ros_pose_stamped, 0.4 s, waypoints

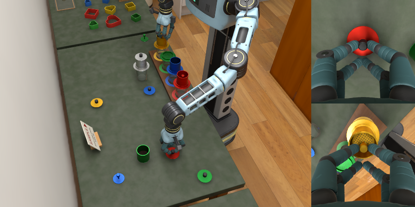R 268 -74 164, 0 0 -100, -92 -40 0, 13, tips 18 -14 131, 19 16 131, -19 7 131, -19 -9 131. L 568 422 22, 0 0 -100, 96 -29 0, 11, tips 19 13 130, 19 -14 130, -19 -7 130, -19 4 131. Base. Camera 1029 1016 1128, -36 -56 -74, -84 54 0
right_pose: {position: {x: 0.2684, y: -0.0744, z: 0.1637}, orientation: {x: -0.836, y: 0.549, z: 0.000, w: 0.001}}
right_gripper: {position: 0.0134}
right_thumb: {thumb_x: 0.0185, thumb_y: -0.0138, thumb_z: 0.1307}
right_index: {index_x: 0.0186, index_y: 0.0158, index_z: 0.1311}
right_middle: {middle_x: -0.0186, middle_y: 0.0068, middle_z: 0.1309}
right_ring: {ring_x: -0.0186, ring_y: -0.0090, ring_z: 0.1307}
left_pose: {position: {x: 0.5677, y: 0.4223, z: 0.0219}, orientation: {x: -0.804, y: -0.595, z: 0.003, w: 0.000}}
left_gripper: {position: 0.0106}
left_thumb: {thumb_x: 0.0187, thumb_y: 0.0127, thumb_z: 0.1298}
left_index: {index_x: 0.0186, index_y: -0.0140, index_z: 0.1300}
left_middle: {middle_x: -0.0186, middle_y: -0.0068, middle_z: 0.1304}
left_ring: {ring_x: -0.0186, ring_y: 0.0041, ring_z: 0.1307}
base: {forward: 0.0000, left: 0.0000, turn_left: 0.000}

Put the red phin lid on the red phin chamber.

right_pose: {position: {x: 0.2690, y: -0.0749, z: 0.1897}, orientation: {x: -0.836, y: 0.548, z: 0.000, w: 0.001}}
right_gripper: {position: 0.0156}
right_thumb: {thumb_x: 0.0185, thumb_y: -0.0159, thumb_z: 0.1308}
right_index: {index_x: 0.0186, index_y: 0.0159, index_z: 0.1311}
right_middle: {middle_x: -0.0186, middle_y: 0.0158, middle_z: 0.1308}
right_ring: {ring_x: -0.0186, ring_y: -0.0152, ring_z: 0.1306}
left_pose: {position: {x: 0.5675, y: 0.4223, z: 0.0214}, orientation: {x: -0.804, y: -0.595, z: 0.004, w: -0.001}}
left_gripper: {position: 0.0000}
left_thumb: {thumb_x: 0.0187, thumb_y: 0.0017, thumb_z: 0.1259}
left_index: {index_x: 0.0186, index_y: 0.0032, index_z: 0.1223}
left_middle: {middle_x: -0.0186, middle_y: 0.0112, middle_z: 0.1214}
left_ring: {ring_x: -0.0186, ring_y: -0.0137, ring_z: 0.1202}
base: {forward: 0.0001, left: 0.0002, turn_left: 0.000}
